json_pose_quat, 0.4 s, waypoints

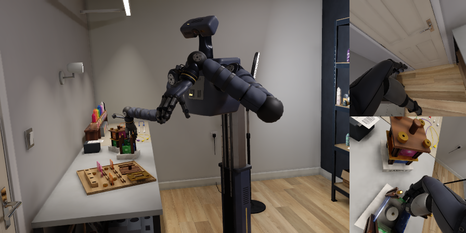R 150 -801 109, 16 21 -97, -54 -80 -26, 1, tips 15 35 125, 21 51 123, 5 50 120, -13 68 122, -28 70 109. L 457 319 436, 0 0 -100, -100 0 0, 96, tips 15 12 123, 21 -106 124, 4 -106 125, -13 -107 122, -28 -104 102. Base. Camera 1071 1307 625, -52 -84 -16, -84 54 -6
{"right": {"position": [0.150, -0.801, 0.109], "rotation": [0.123, -0.948, 0.290, -0.046], "gripper": 0.001, "thumb": [0.015, 0.035, 0.125], "index": [0.021, 0.051, 0.123], "middle": [0.005, 0.050, 0.120], "ring": [-0.013, 0.068, 0.122], "little": [-0.028, 0.070, 0.109]}, "left": {"position": [0.457, 0.319, 0.436], "rotation": [0.000, 0.708, -0.707, -0.002], "gripper": 0.096, "thumb": [0.015, 0.012, 0.123], "index": [0.021, -0.106, 0.124], "middle": [0.004, -0.106, 0.125], "ring": [-0.013, -0.107, 0.122], "little": [-0.028, -0.104, 0.102]}, "base": [0.000, 0.000, 0.000]}

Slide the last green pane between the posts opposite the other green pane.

{"right": {"position": [0.149, -0.800, 0.087], "rotation": [0.123, -0.948, 0.291, -0.046], "gripper": 0.000, "thumb": [0.015, 0.043, 0.123], "index": [0.020, 0.047, 0.121], "middle": [0.005, 0.046, 0.118]}, "left": {"position": [0.457, 0.320, 0.436]}}
